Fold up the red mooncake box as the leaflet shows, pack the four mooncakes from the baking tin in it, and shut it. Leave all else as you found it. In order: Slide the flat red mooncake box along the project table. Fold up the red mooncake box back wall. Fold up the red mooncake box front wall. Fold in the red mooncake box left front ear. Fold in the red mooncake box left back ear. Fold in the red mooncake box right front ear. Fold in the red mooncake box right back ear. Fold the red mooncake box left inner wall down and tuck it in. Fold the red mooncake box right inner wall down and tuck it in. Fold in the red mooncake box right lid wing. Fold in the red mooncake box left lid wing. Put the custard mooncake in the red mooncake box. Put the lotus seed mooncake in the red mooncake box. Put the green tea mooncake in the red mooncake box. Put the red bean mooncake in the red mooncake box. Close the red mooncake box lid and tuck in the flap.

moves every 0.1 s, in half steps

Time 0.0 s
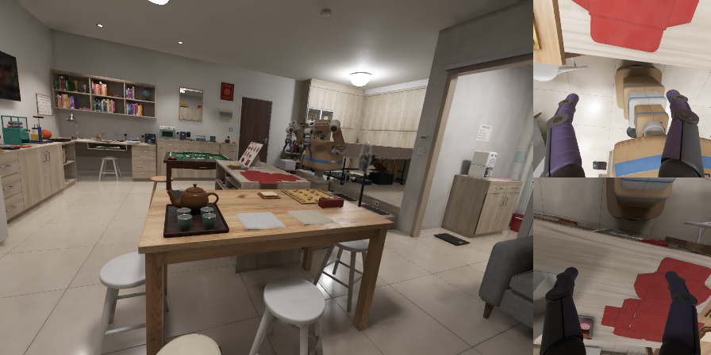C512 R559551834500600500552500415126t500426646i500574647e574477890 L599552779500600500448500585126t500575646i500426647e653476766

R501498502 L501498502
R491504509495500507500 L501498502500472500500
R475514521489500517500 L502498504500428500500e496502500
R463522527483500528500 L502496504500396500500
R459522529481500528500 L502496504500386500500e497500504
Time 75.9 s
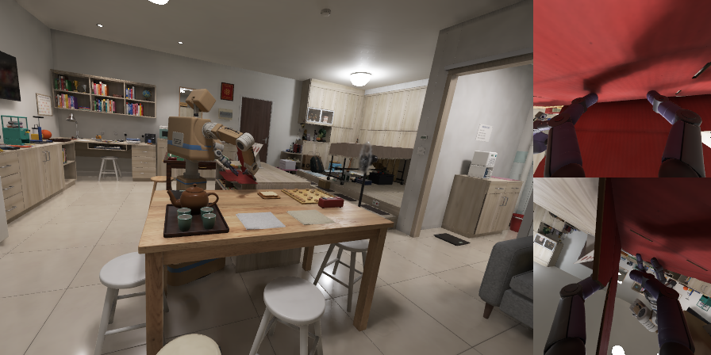C512 R470588700478526594417545468025t500477647i500519647e469523601 L445599728575565506492500600073t500545646i500456646e377530776

R475520488500488468500i500496499
R477522487494488473500t500509497i500490497
R480522488488488479500t500513495i500484494
R481520490485490481500t500517493i500480491
R486516492486492487500t500514494i500487494
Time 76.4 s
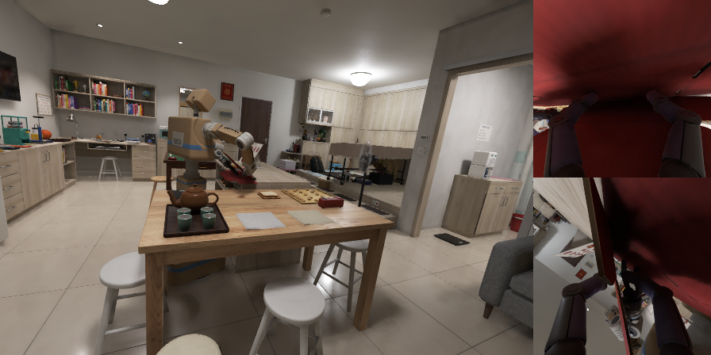C512 R465592697477536590433562458005t500482646i500504641e468521600 L445599728575565506492500600073t500545646i500456646e377530776

Rt500502500i500511505
R489510492t500503500i500517508
Rt500505500i500516507
Rt500509499i500507502
Rt500511498
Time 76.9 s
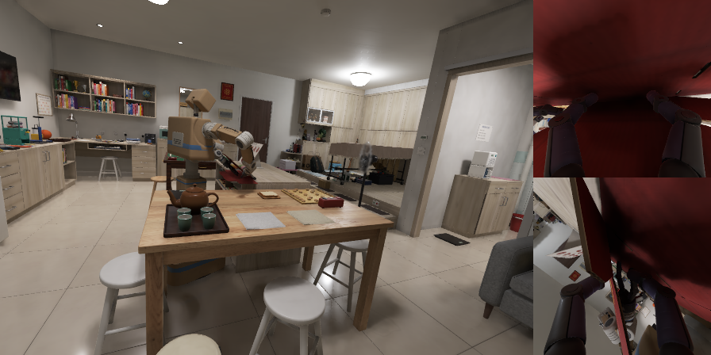C512 R465593696476539589436562455022t500477648i500515647e468520600 L445599728575565506492500600073t500545646i500456646e377530776

Rt500513497
Rt500514497 Li500496502
Rt500515496
hold
Rt500515495
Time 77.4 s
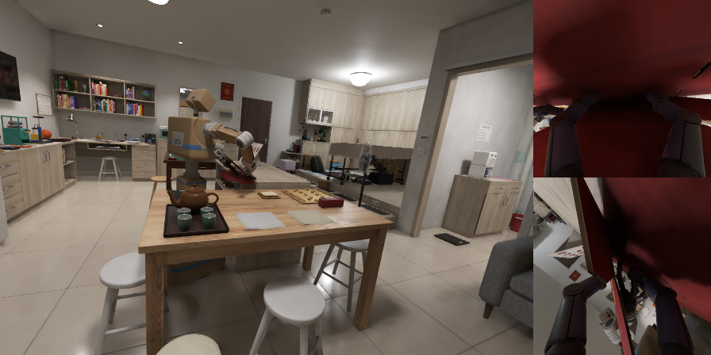C512 R465593697476539589436563456020t500479648i500516647e468520600 L445599728575565506492501600073t500545646i500456647e377530776

Rt500516494 Li500496501
R496504500496502509500t500514494i500502500
R502496504497506524500
R510488506499510535500t500510495i500504500
R515482506501512538500
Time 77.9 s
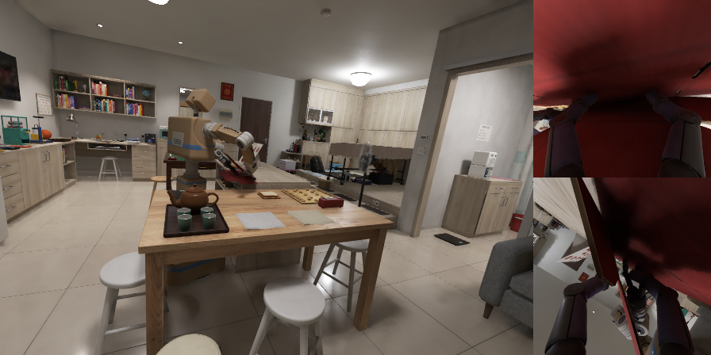C512 R466591698474535590424551459016t500486644i500518647e468521600 L445599728575565506492501600073t500545646i500456647e377530776

R516478507501512538500t500503497i500504500
R516478509498512538500t500499499i500503500
R517480511495510537500t500494500i500504500
R517482511491508537500t500493501
R517486511488506536500t500490502i500504500 Li500496500
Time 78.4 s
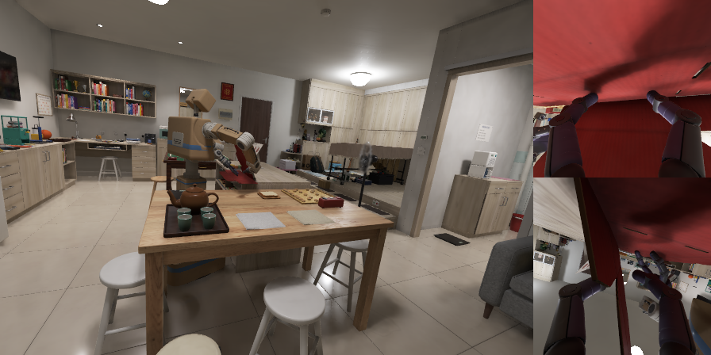C512 R471586700472529591409524465024t500482643i500523647e469522602 L445599728575565506492501600073t500545646i500456647e377530776

R517488511487506535500t500491502
R517488511487506535500t500490502i500505500
R517490511486506537500t500492501 Li500496501
R517492511486504537500t500492501i500505500
R519492510487504535500t500494500e513502520
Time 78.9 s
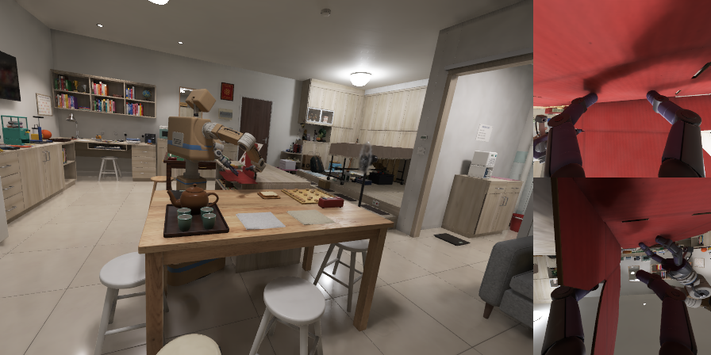C512 R476584703467530589406489469044t500468646i500528647e471523604 L445599728575565506492500600073t500545646i500455646e377530776

R519494510487506535500i500504500
R519496510487506535500t500501500
R517500511485506536500t500500501i500504500
R518500513485508536500t500501500
R515500510489506526500t500499500
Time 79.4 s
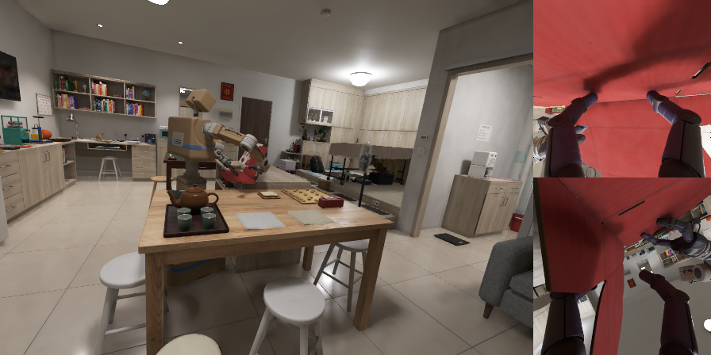C512 R482584706462529588414453478052t500466646i500534647e474524610 L445599728575565506492500600073t500545646i500456646e377530776

R506498503495502512500
hold
hold
R498498501
R508492486i500501500 Lt500499501
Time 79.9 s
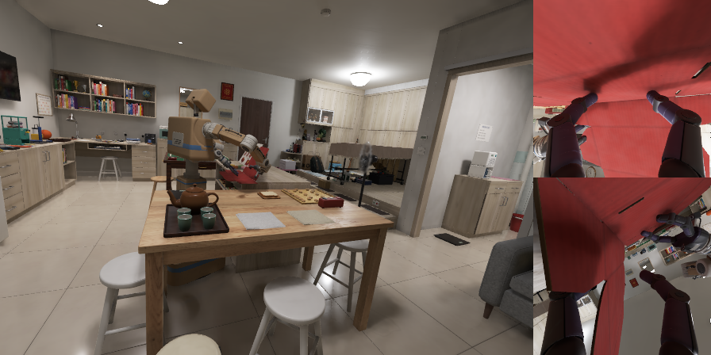C512 R482584706461529588416451479053t500465646i500534647e474525611 L445599728575565506492500600073t500545646i500456646e377530776

R525484459
R538476436t500499500
R543474428i500501500
R530472431497500495500t500498500i500502500 L495510498
R507472434492500486500t500499500 L495494498t500499500
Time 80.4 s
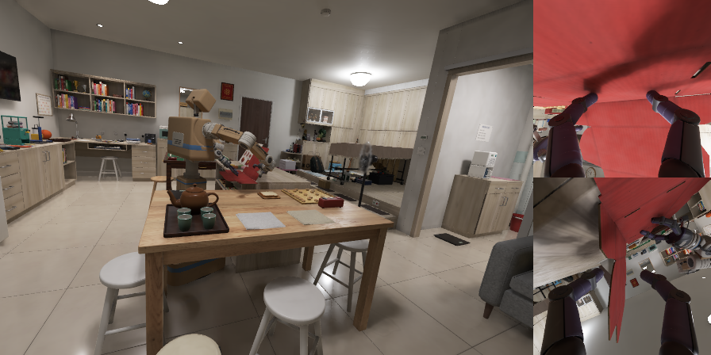C512 R491579689462531587414452480055t500464646i500535647e472520605 L445599728575566506492500600072t500544647i500455647e377530776

R483472441486500475500t500498500i500502500 L488480502501504506500i500496501
R462472448481498469500t500499500 L478468510506506511500
R449474457479498466500t500498500i500502500 L464468522510510515500t500501500i500502500
R443478467476498465500t500499500 L456478531513514520500i500503499
R444486501474502473500t500498500i500502500 L450486537514518522500e494464522
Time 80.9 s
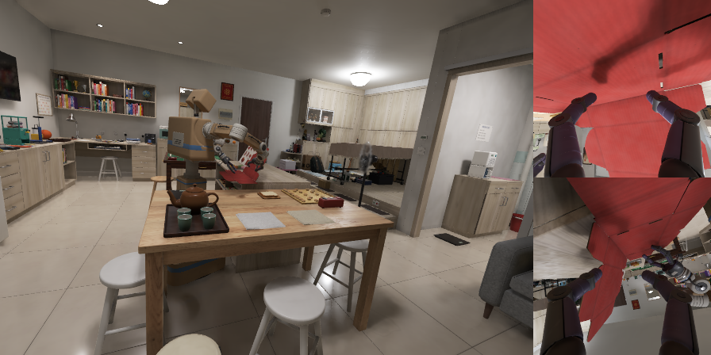C512 R481574678475556579404475487059t500462646i500537647e458509589 L437594733567574505501492600074t500545647i500454647e375528780

R447498552473510485500 L449490540515518524500i500502499e496456525
R450506592472516495500t500498500i500502500 L447492541516518525500e500440516
R450510608472520499500i500502500 L446492539517518527500e502432512
R450510608474520498500t500498500i500503500 L445492537516518525500e499432510
R451508605474520498500i500502500 L445492537516518525500e497436511
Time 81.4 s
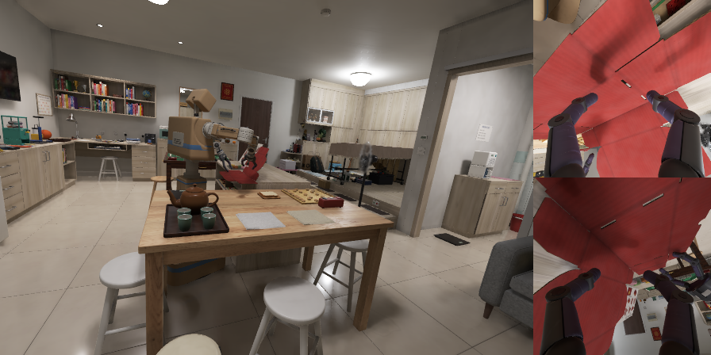C512 R470577699487573567403478505063t500460646i500540647e468512599 L425592742553585506519481596073t500545647i500456646e374513785

R451508607474522498500t500498500i500502500 L443494538516518525500e497438506
R451510607474522498500t500498500i500502500e574508676 L445494537517518527500e495442498
R449510610474522498500t500497500i500503500e553496704 L443492538517520527500e492450502
R449508610474522498500t500498500i500502500e523486711 L445490537516520525500e490460503
R448508609475520500500t500498500i500502500e492478705 L445492537516518525500e495464498
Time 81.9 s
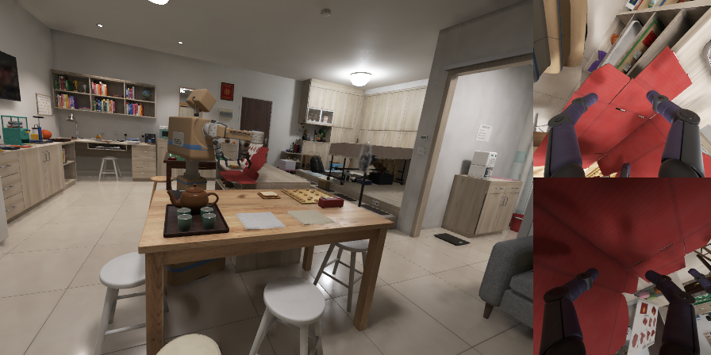C512 R457580730499588548406483530070t500456646i500543647e484514646 L409591753532594513542473587073t500545647i500456646e372499787

R445512608472520499500e464458696 L444494535516518525500e493454492
R459508582478516498500e457456645 L458494528513514520500e498462488
R477500540i500501500e472474570 L477496513e499480494
hold
hold
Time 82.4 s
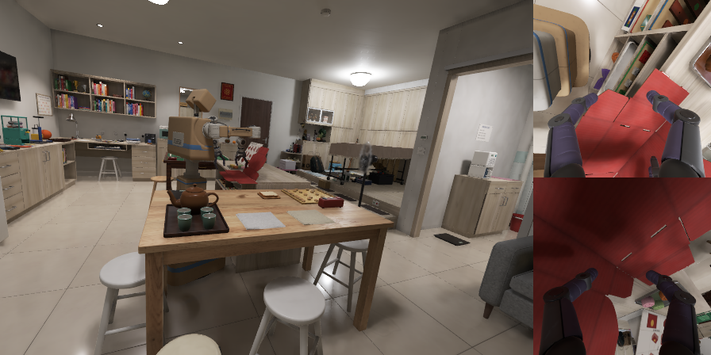C512 R451582744504593537409488540072t500456646i500544647e478507675 L402591758523596518552472581073t500545647i500456646e372492785

hold
hold
L498498501
R497500499500502500500
hold
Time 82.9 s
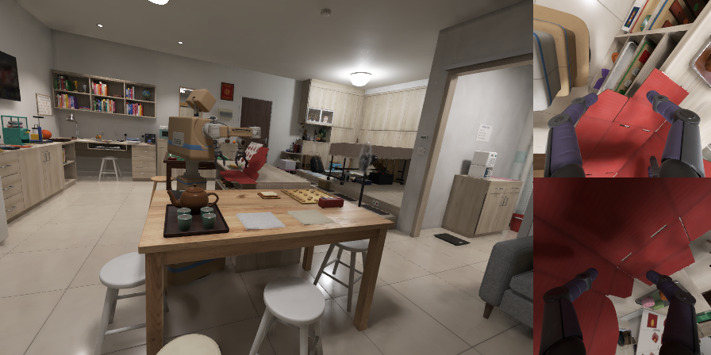C512 R451582744504593537410487541072t500456646i500544647e478507675 L402591758523596518552472581073t500545647i500456646e371492785

R497498499500500500500
hold
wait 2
B498500492
B494501476
B489503458
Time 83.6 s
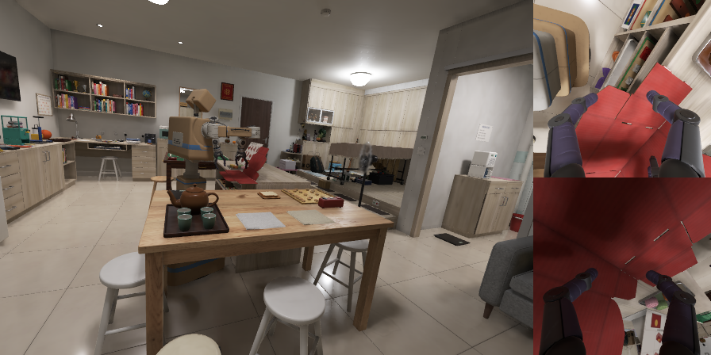C512 R452583739505593537411487545072t500456646i500544647e477507671 L404591755524596517555473579073t500545647i500456646e373492784

B486504445
B484504436
R498498501 B483504431
L498498501 B483504430
B485504437
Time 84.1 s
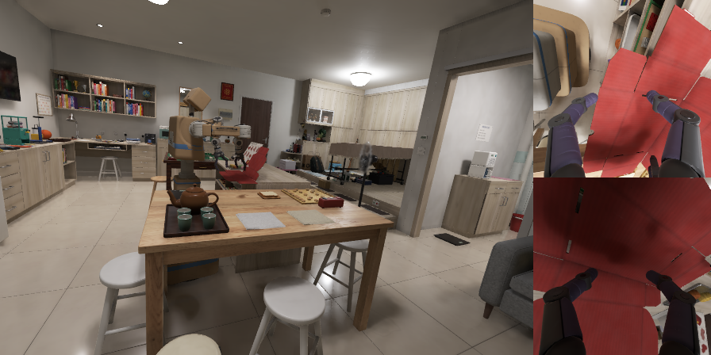C512 R453582711514593535424487564072t500456646i500544647e462507641 L410591738527596511572472564073t500545647i500456646e387492774

B487504447
B490503460
B494501478
hold
hold
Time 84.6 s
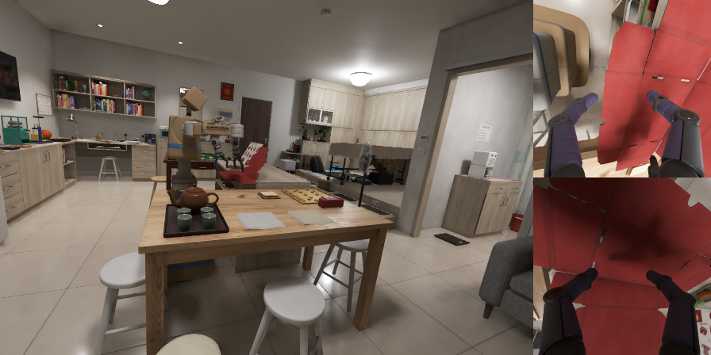C512 R452582700517593533431487571072t500456646i500544647e451507626 L411591731528596508578472556073t500545647i500456646e393492768

hold
hold
hold
hold
hold
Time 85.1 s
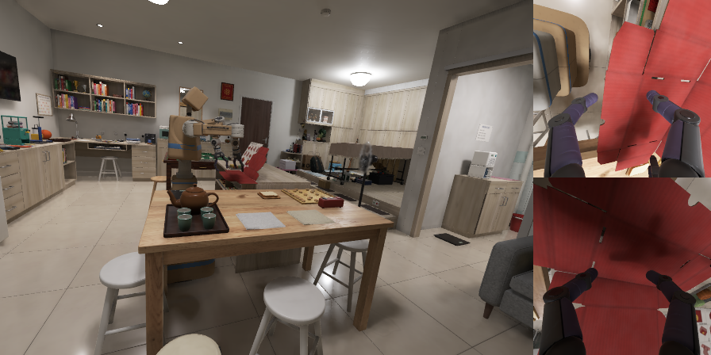C512 R452582700517593533431487571072t500456646i500544647e451507627 L411591731528596508578472556073t500545647i500456646e393492768

R510512522494514501500 L495518498504500491500
R521526543486528503500e488490586 L494540497505500481500
R529532553483534502500e481488606 L493550495508502477500
R529530553483534502500 L494544497506502478500
R528532551483534502500 L493526495503502485500
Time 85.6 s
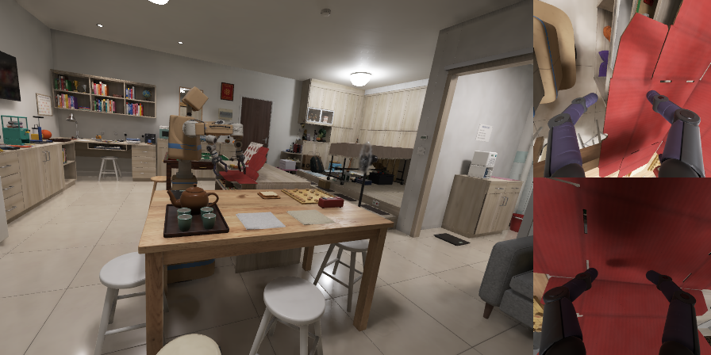C512 R458590711520597517451495587072t500456646i500544647e447506646 L411601731542590512573458554073t500545647i500456646e396500757

R526530547483532502500
R516518530491520500500 L497498499502500499500
R504504511497508499500
hold
L497498499
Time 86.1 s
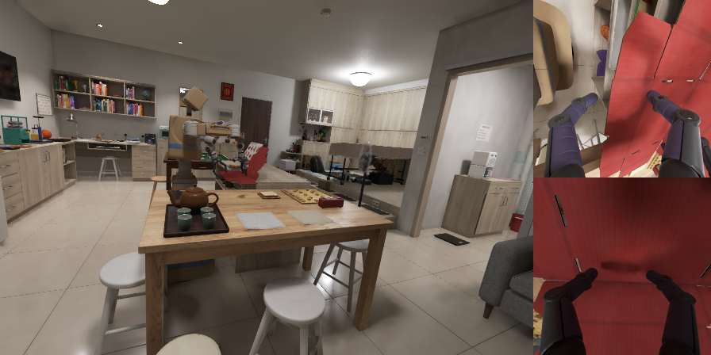C512 R462594716521598508462500592072t500456646i500544647e441509660 L411601730544589513573457554073t500545647i500456646e396502755

hold
hold
R498498496
hold
R498498496
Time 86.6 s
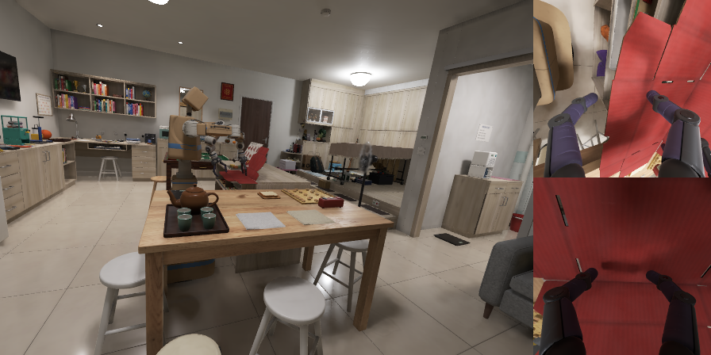C512 R462594715521597508462500592072t500456646i500544647e441509660 L411601731543589513573457554073t500545647i500456646e396502755

hold
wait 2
R497506499 L512496505
R497514499 L524496510
R497520499 L531496515
R497520499 L528496514
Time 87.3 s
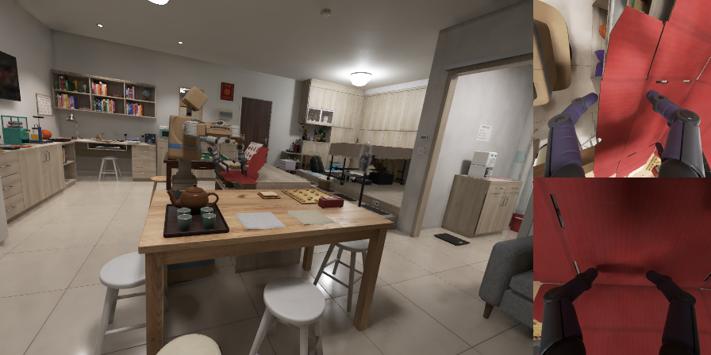C512 R462597715521597508462500592072t500456646i500544647e441511660 L415601733543589513573457554073t500545647i500456646e396502759

R496520497 L518496508
R496518497 L505494502i500501500
R498516496 L500476500498500501500t500497499i500507500
Ri500501501 L504456503497500504500t500492499i500514499
L511446503498500508500t500484498i500525497
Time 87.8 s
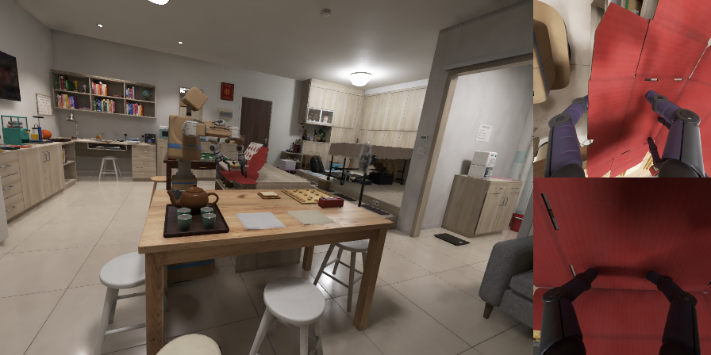C512 R462598716521597509462500592072t500455646i500543646e441512660 L417597734542590512573458554068t500542646i500458646e395498763

Ri500502502 L517446506498500513500t500485498i500526496
L527448508496500514500t500502500i500499500
L534452511495500512500t500506501i500496501
L537460514496500509500i500495500
Rt500499501 L538468511497500504500t500499501e489482517
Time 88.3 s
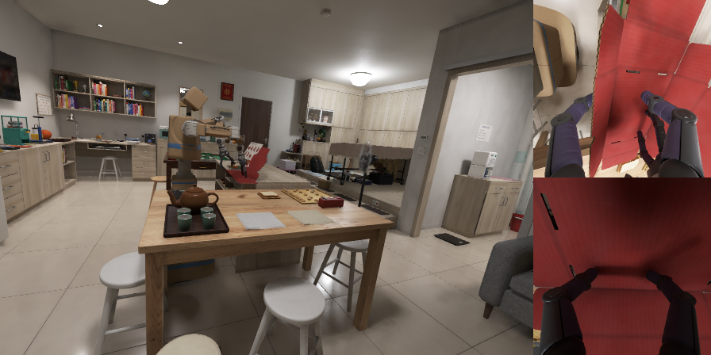C512 R462598716521597509463499593072t500455646i500543646e441512660 L424586736533594510577467555063t500536646i500457647e391490771

Ri500503502 L542478514499500498500t500492499i500516498e493488508
L545486516502500495500t500484497i500528495
L549498519501500493500t500479494i500539490
L547510520502500492500i500535490
L539516517503498494500t500510503i500499501
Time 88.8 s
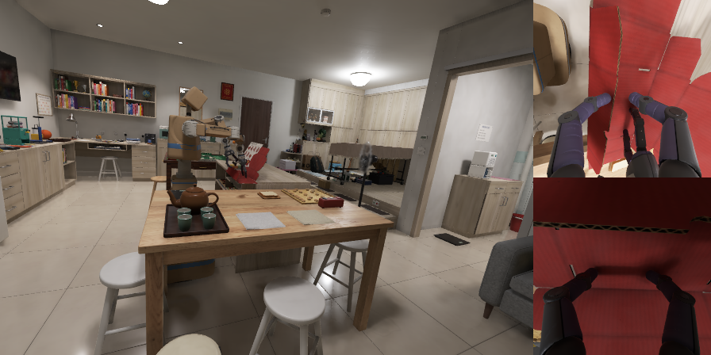C512 R462598716521597509463499593071t500456646i500543647e441512660 L434584740535593510577465554026t500518642i500476644e391490773

Ri500504502 L529518511502498495500i500486505
L521520509502500495500i500479507
L516520507i500484504
L510518506i500484504
Ri500505501 L504512503t500502500i500482505
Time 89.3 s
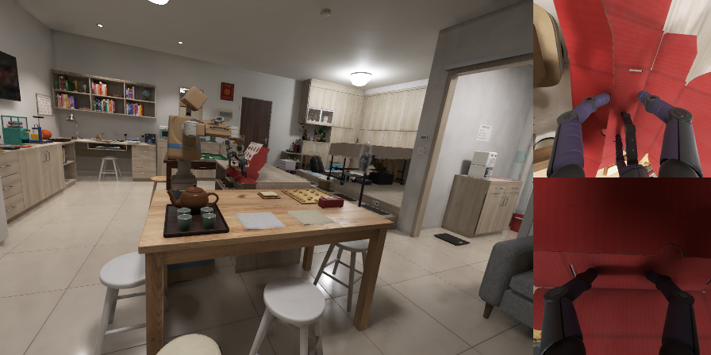C512 R462598716521597510463499593071t500455646i500543647e441512660 L440587742539592511575462554041t500531646i500474644e391493773

L491502496501498502500t500502500i500481505
L477490492500498504500t500505500i500476504
L470480487499500507500t500505500i500480502
L464474485498500508500t500508500i500485499
Rt500498500i500506500 L460482485499500510500t500507500i500490498
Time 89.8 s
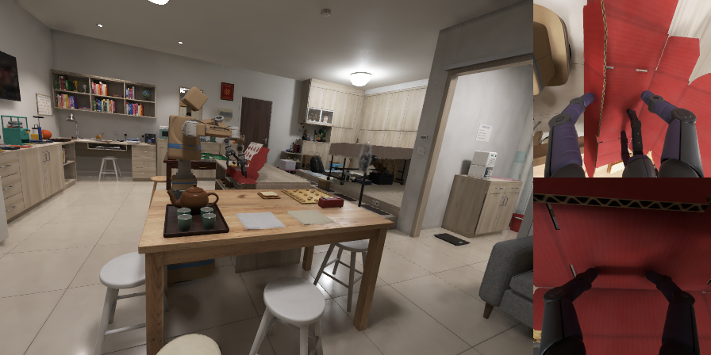C512 R462598716521597509463499593071t500456646i500543647e441512660 L435584740534594509577467554073t500537646i500448648e390490774

L461492487499500510500t500509500i500492498
L468500488498500508500i500501499
Ri500506501 L471506489t500507500i500506500e501500497
L474510489499500503500i500508500e502500495
L476510490i500506500
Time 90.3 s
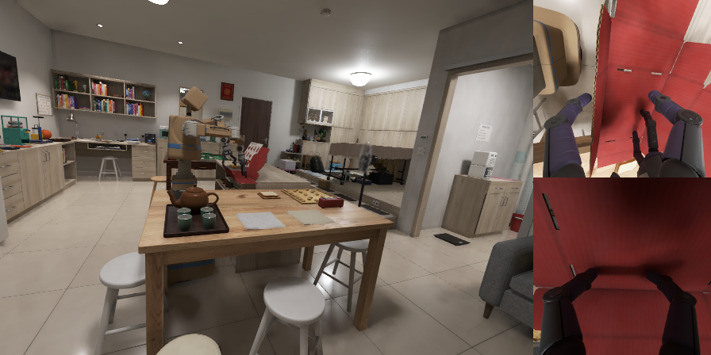C512 R462598716521597509463499593072t500456646i500544646e441512660 L427585738529595508579472555085t500548646i500447647e390489773

L484506495i500504500
Rt500497501
hold
Ri500507502
hold
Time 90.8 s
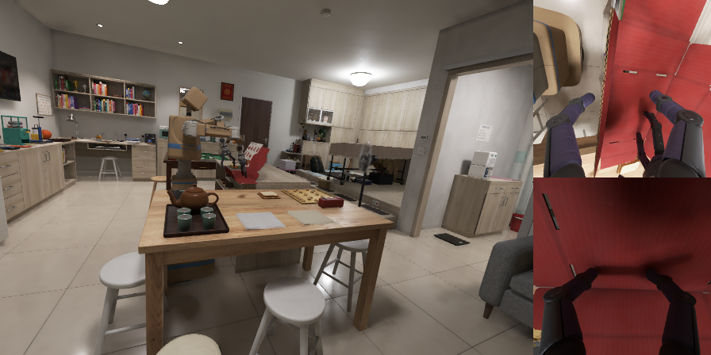C512 R462598716521597509463500593072t500456646i500544646e441512660 L425586737528596508579472555082t500549646i500451647e390489773

hold
L501498497
L500498496
hold
Rt500496500 L499498498
Ri500508501
hold
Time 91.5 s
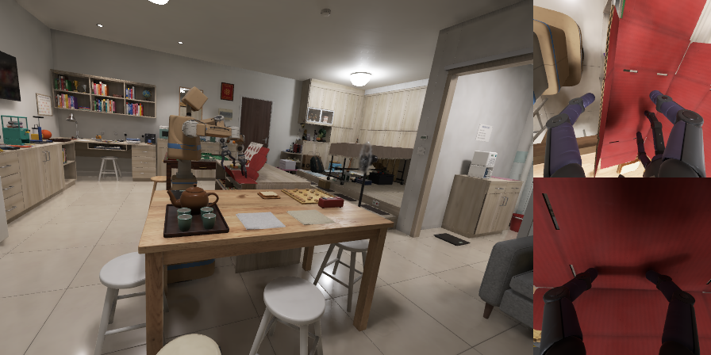C512 R462598716521597509463499593072t500455646i500543647e441512660 L425586737528596508579472555082t500549646i500451647e391489773

L496480500t500507500i500494500
L491446500
L483432507499492498500t500509500i500491500
Ri500509501 L475448516496478497500
L471470523495468498500t500505500i500494500
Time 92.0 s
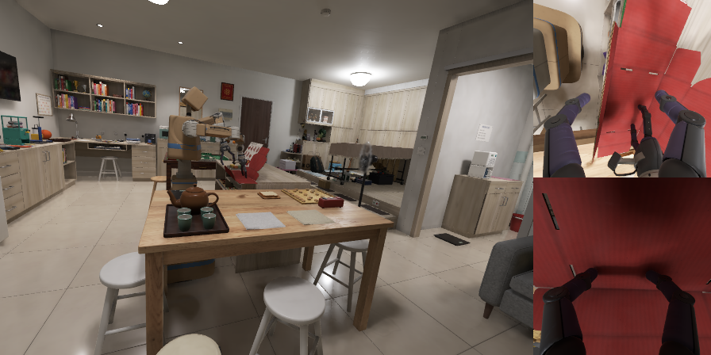C512 R462598716521597510462499593072t500455646i500544647e441512660 L423576738529595508576472558097t500558646i500444647e387482775

Ri500509500 L471488525495464498500
L472496527495464496500t500504500i500496500
L472498527495462496500e490488508
R495516496i500509501 L471498525495462496500t500503500i500496500e489484506
L472498524495464498500e490490510
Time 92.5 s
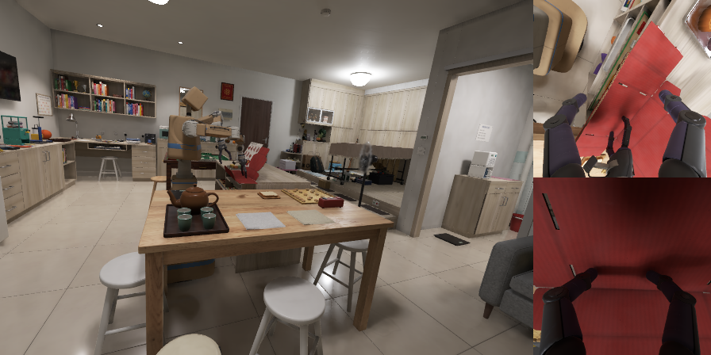C512 R462598716521597509463499593072t500455646i500544646e441512660 L415574745529595514549473583110t500564646i500438647e384479779

Ri500510501 L472498524495464498500t500503500i500497500e490490510
L473498526495464496500i500498500e487482505
Rt500496501 L472498524495464496500t500503500i500497500e488480502
L472498524494464497500e488488507
Rt500495501 L472498524494462497500t500503500i500497500
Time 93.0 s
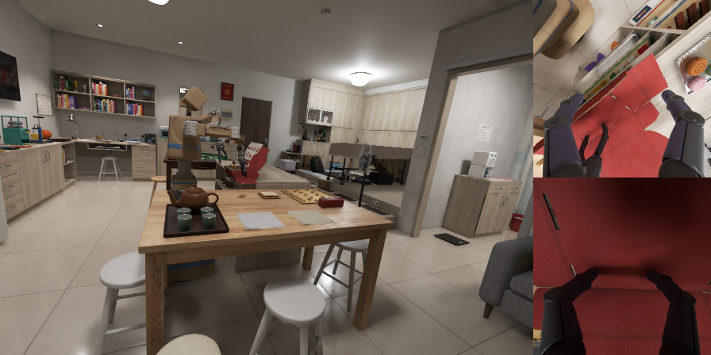C512 R462598716521597509462499593072t500456646i500544646e441512660 L409574752527595517522476595118t500567646i500433647e381475781

L471500525494462497500
L471498525495462496500t500503500i500497500
Rt500495500 L472498524496464497500
L474500523496464497500t500503500i500497500
Ri500511501 L474502523494464497500
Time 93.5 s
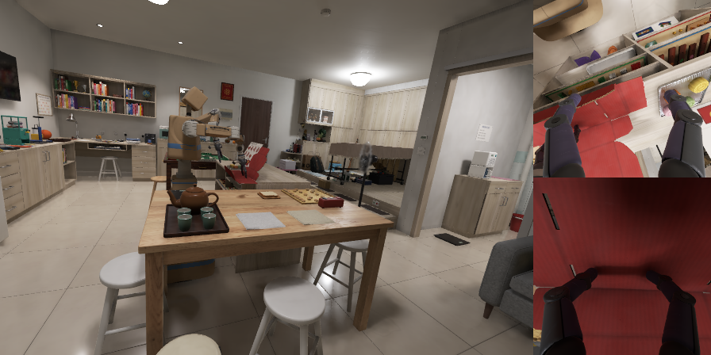C512 R462598716521597509463500593072t500455646i500544646e441512660 L401574759523595521485482597126t500572646i500429647e378474785

L476518527494466497500t500503500i500497500
L480542527496468497500
L489568522498476496500t500501500
L503588514499488498500
L507576508500498500500e527566503
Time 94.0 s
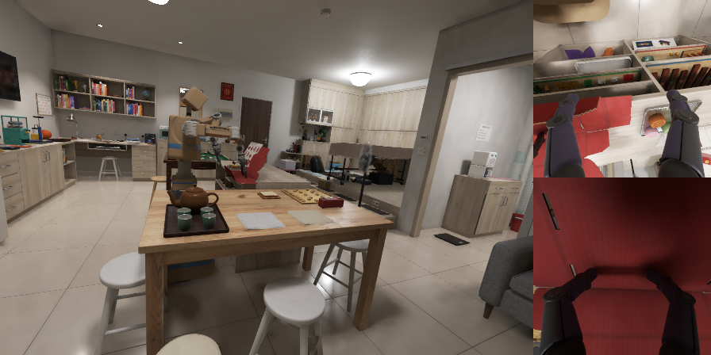C512 R462598716521597509462499593072t500455646i500544646e441512660 L397588766520595523462486591126t500575646i500426646e382486789

Ri500512501 L504540503
hold
hold
hold
hold
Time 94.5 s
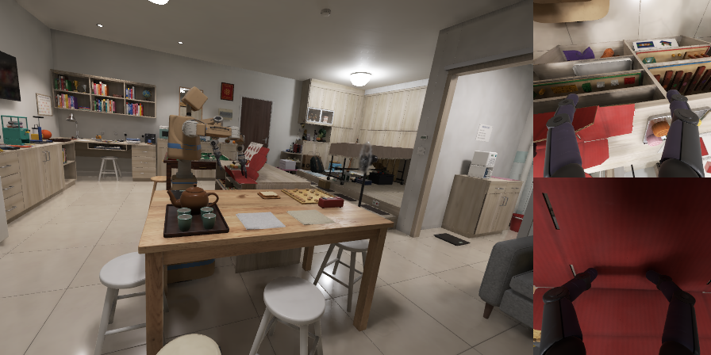C512 R462598716521597509462499593072t500455646i500544647e441512660 L398593766520595523462486592126t500575646i500426647e384490788

L519490514500502500500
L541484530
L554486532498500505500
L559490524496500509500
Ri500513500 L564492513493498513500
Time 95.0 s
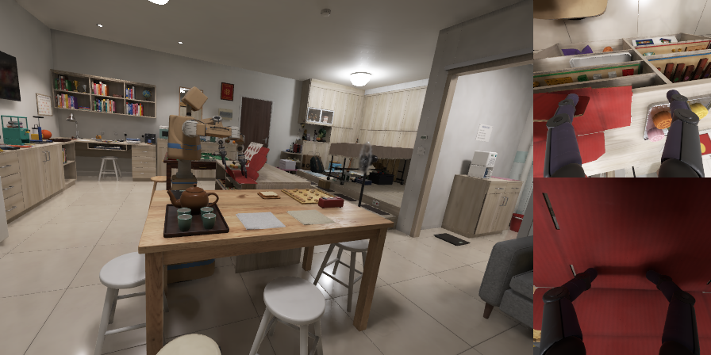C512 R462598716521597510462499593072t500455646i500544647e441512660 L410590773516596521464486592126t500575646i500426646e380490794

L565496503493498513500
L564502488488498511500
L562508475482498508500
L550510463478498505500
L537510452479498503500
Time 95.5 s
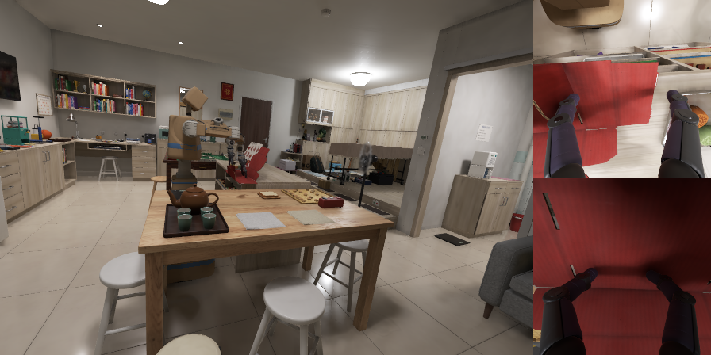C512 R462598716521597509462499593073t500455646i500544646e441512660 L425592767506600507463496593126t500575646i500427647e384494791

L523506442486500503500e520510471
L511504437491500505500
Rt500496500 L497506436497500506500i500498499
L485510440497500506500
L478512453498500505500
